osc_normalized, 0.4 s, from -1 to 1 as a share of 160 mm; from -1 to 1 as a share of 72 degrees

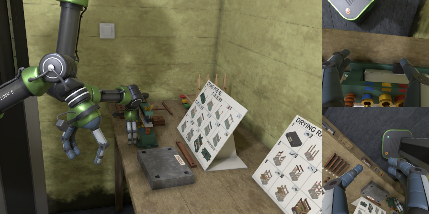R 352 -67 276, 0 0 -100, -99 -11 0, 57, tips 0 -38 145, 12 37 146, -12 36 146. L 87 497 35, 0 0 -100, -71 70 0, 116, tips 0 67 146, 12 -66 147, -12 -66 147. Base. Camera 874 -600 700, -46 81 -36, 86 51 5

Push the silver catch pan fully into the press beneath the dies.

[0.000, 0.001, 0.000, 0.000, 0.000, 0.000, 0.09, 0.000, 0.000, 0.000, 0.000, 0.000, 0.000, 0.000, 0.000, 0.000, -0.184, -0.180, 0.520, 0.000, 0.000, 0.000, -0.83, 0.000, 0.000, 0.000, 0.000, 0.000, 0.000, 0.000, 0.000, 0.000, 0.000, 0.000, 0.000]
